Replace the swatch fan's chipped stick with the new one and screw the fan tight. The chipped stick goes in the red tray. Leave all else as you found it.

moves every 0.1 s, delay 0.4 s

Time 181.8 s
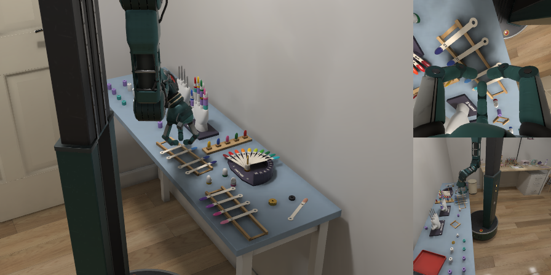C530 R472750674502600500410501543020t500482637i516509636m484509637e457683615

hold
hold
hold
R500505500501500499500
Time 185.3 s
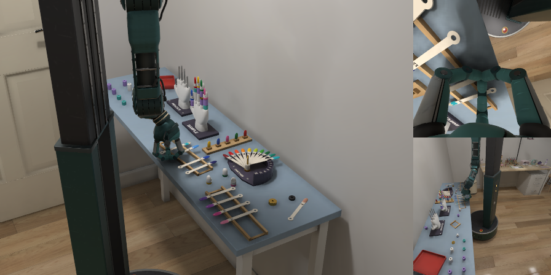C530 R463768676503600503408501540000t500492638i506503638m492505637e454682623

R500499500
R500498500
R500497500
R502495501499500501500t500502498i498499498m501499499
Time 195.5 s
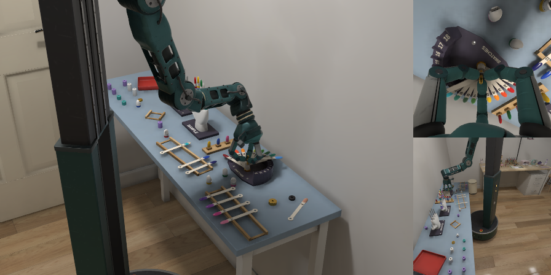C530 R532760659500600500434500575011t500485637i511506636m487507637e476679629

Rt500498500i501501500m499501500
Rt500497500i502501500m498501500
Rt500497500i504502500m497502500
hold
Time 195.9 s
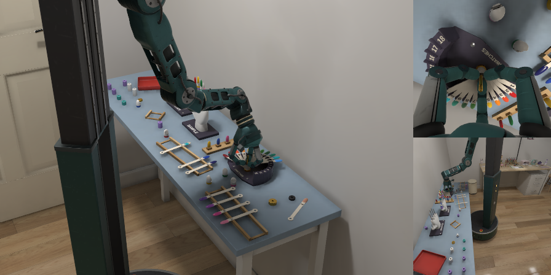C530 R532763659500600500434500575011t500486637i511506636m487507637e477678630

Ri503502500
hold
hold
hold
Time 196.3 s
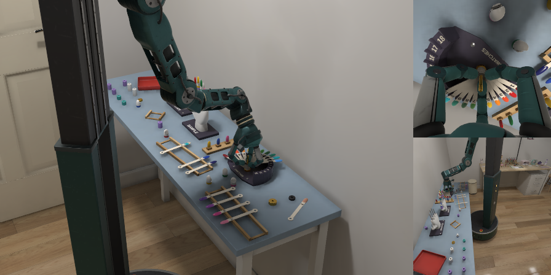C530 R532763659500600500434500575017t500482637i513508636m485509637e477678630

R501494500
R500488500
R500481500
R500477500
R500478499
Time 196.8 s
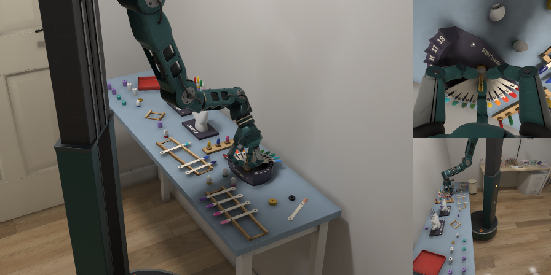C530 R532762659500600500434500575020t500482637i516509636m484509637e477678630

R497482500500499500500
R482488501500496500500
R465494502500493500500
R450498503500490500500
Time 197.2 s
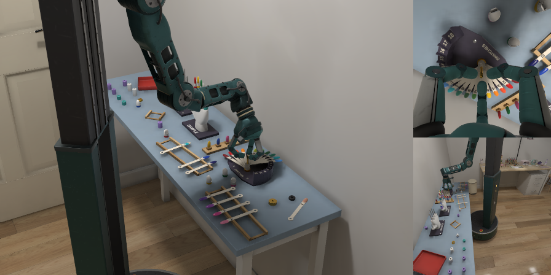C530 R532754659500600500434500575020t500482637i516509636m484509637e475679628

R442499503500488500500
R439500503500487501500
R439500504500487501500
R440501504500487501500
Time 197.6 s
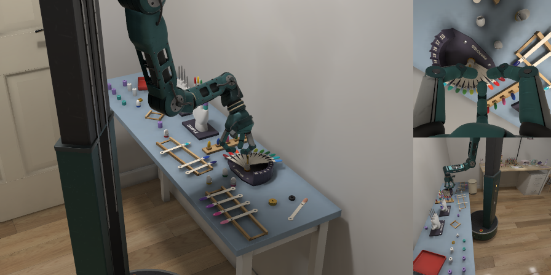C530 R522749659500600500428500570020t500482637i516509636m484509637e468681623

R441503504500488501500
R447512503500489501500
R457522503501491501500
R475528502501495501500
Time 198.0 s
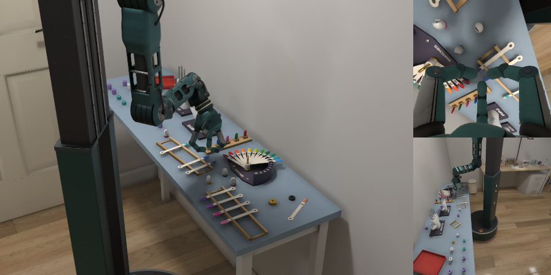C530 R496749660501600500416501555020t500482637i516509636m484509637e457683611

R490528501
R498518501
R500506501500500501500
hold
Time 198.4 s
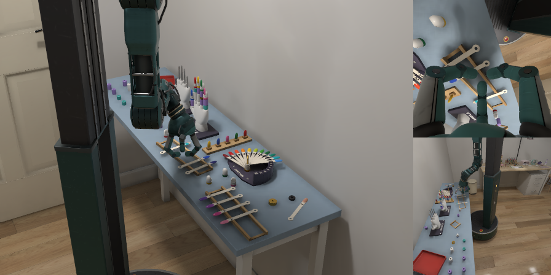C530 R475755661501600500409501541020t500482637i516509636m484509637e456683604

hold
R500506500502500498500
R500511500503500496500
R500512500
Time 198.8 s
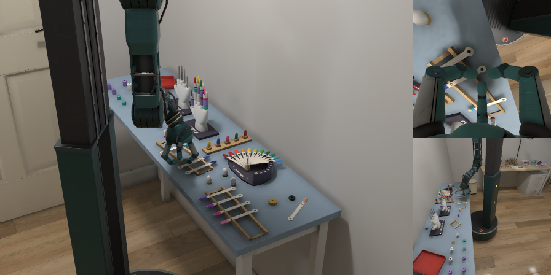C530 R474762661500600500409500541020t500482637i516509636m484509637e456683605

R500510500
R500507500
R501505501
R502502502
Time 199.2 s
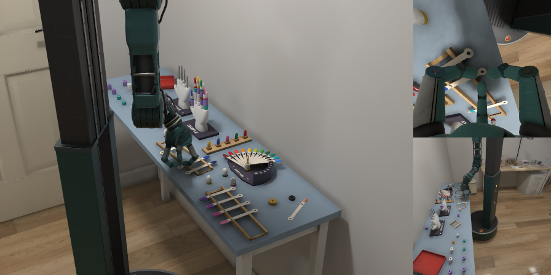C530 R474765661504600503409502541020t500482637i516509636m484509637e456683605

R504500503
R507500504
R508500506
R509500506
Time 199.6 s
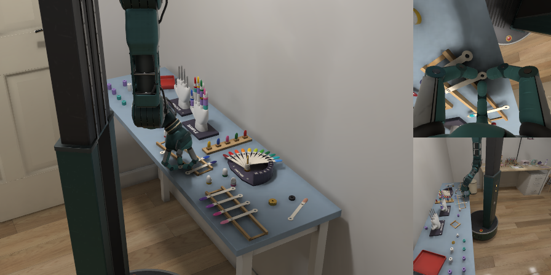C530 R474768661503600503409502541020t500482637i516509636m484509637e456683607

R508500505
R506500504499500502500
R504500503498500503500
R503500502498500502500
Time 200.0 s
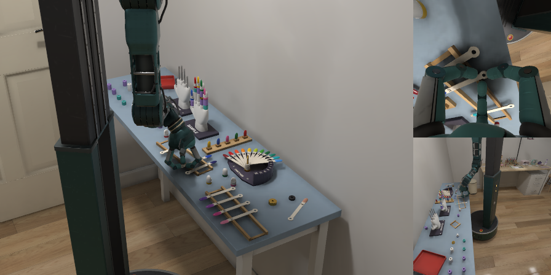C530 R477768663503600503409502541020t500482637i516509636m484509637e456683608

hold
hold
Rt500503500i498499501m503498500
Rt500506500i496498501m505497500
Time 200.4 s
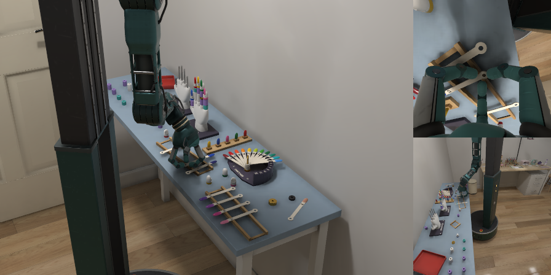C530 R479768665500600501409500541020t500482637i516509636m484509637e457683611

Ri496498500
Rt500505500i495497500m505497500
Rt500501499i498499499m502499499
Rt500501498i498499498m502499498
hold
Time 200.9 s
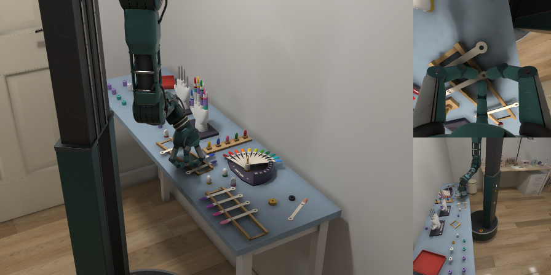C530 R480768665500600500409500541018t500483637i515509637m485509637e457683612

hold
Ri499499500m502499499
hold
Ri499499499
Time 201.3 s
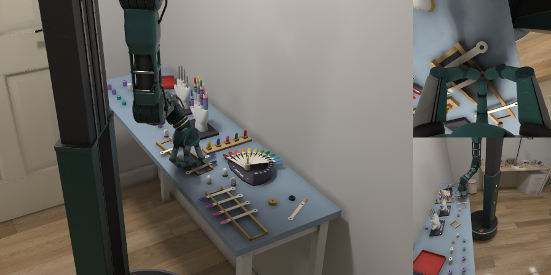C530 R480767665500600500409500541012t500486637i512507637m487507638e457683612

R500499500
R499494500
R499486500
R500475499
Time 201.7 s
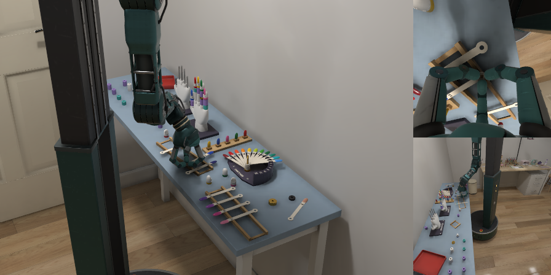C530 R480768665500600500409500541011t500486636i512507636m488507637e457683612

R504466499500501500500
R517465497500506500500
R532471495500511500500
R547483494499516500500
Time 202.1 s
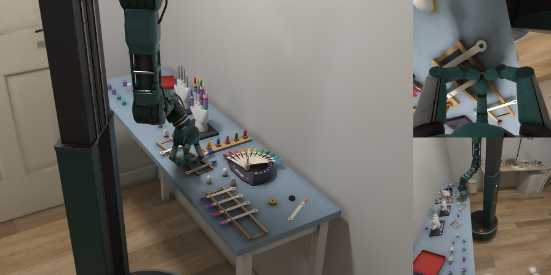C530 R479765665500600500409500541011t500486636i512507636m488507637e457683611

R557494493499519500500
R560500492500520500500
R561501492500521500500
R560500492499521499500
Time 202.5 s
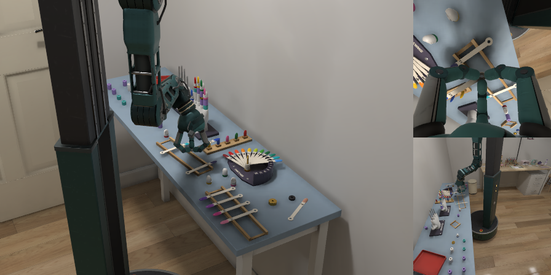C530 R486751664500600501413500548011t500486636i512507636m488507637e456683609

R557500493499519499500
R545503494500515499500
R532504495500511499500
R516503497499506499500
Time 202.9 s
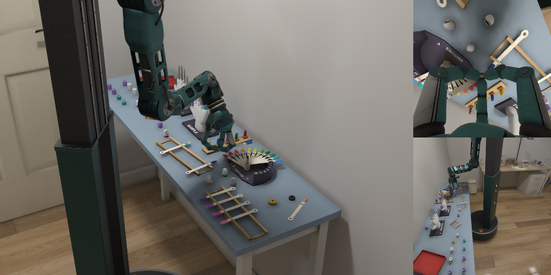C530 R512749661499600501431499572011t500486636i512507636m488507637e463682620

hold
hold
hold
R500501501500503500500
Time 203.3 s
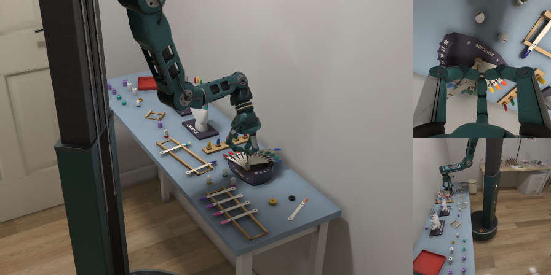C530 R532750659499600501449499586011t500486636i512507636m488507637e476679629

R500503501500507500500
R500503501500508500500
R500503500500508500500
R500503500
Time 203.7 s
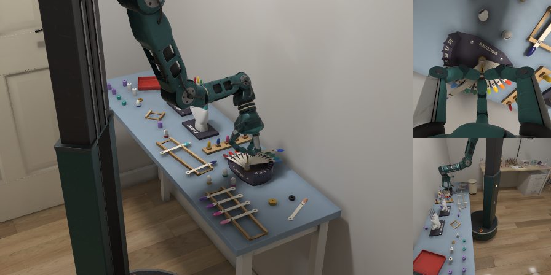C530 R533750659500600500451500587011t500486636i512507636m488507637e477678630

R499505500
R500507500
R500507500
R500509500
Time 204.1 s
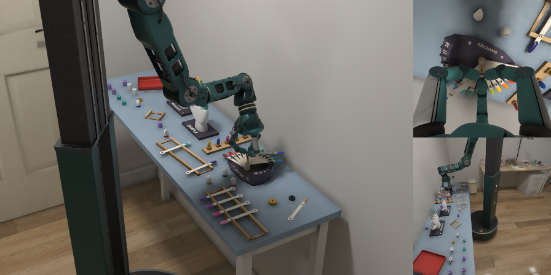C530 R533752659500600500461500592011t500486636i512507636m488507637e479677631

R500512500
R500514500
R500515500
R500512500
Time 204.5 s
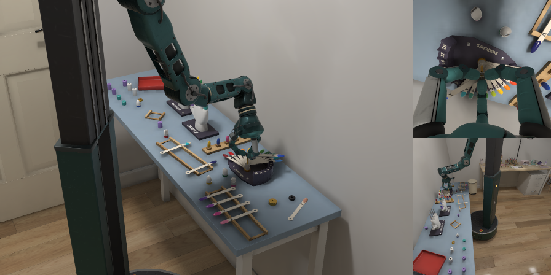C530 R533754659500600500462500592011t500486636i512507636m488507637e480677632

R500507500t500501500
Rm501500500
Rt500499500i501500500m499500500
R500500500t500498500i501501500m499501500
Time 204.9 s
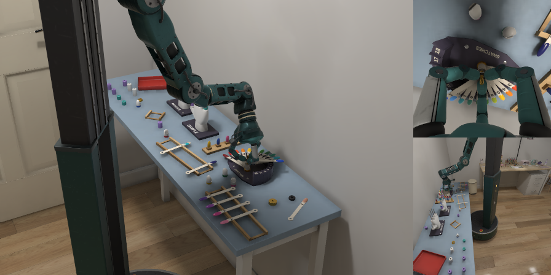C530 R533760659500600500462500592011t500486636i512507636m488507637e482676634

Rt500497500i502501500m498501500
Rt500496500i503502500m496502500
Ri503502500
Rm498501500
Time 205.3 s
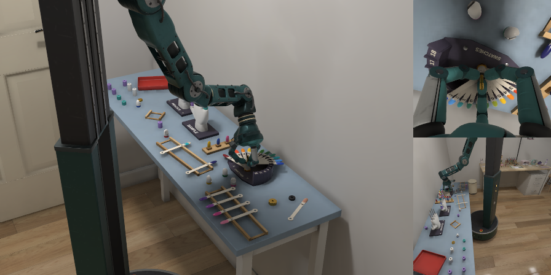C530 R533762659500600500462500592011t500486637i512507636m488507637e483675635

hold
hold
R500495500
R500489500
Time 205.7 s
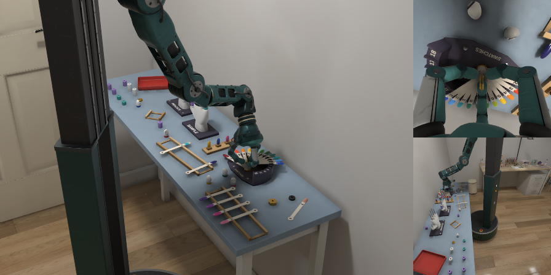C530 R533762659500600500462500592018t500482637i514508636m485509637e483675635

R500482500
R499477499500501500500
R500478499
R497483500500499500500
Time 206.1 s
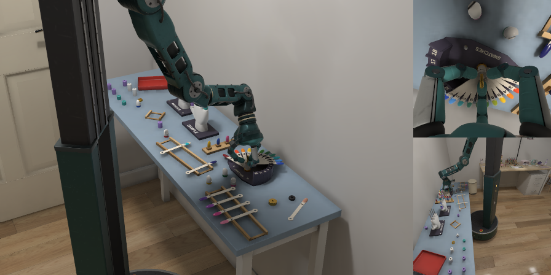C530 R533761659500600500461500592020t500482636i516509636m484509637e482675634

R481489498500491500500
R462494496500483500500
R445498494500477500500
R435499492500473500500
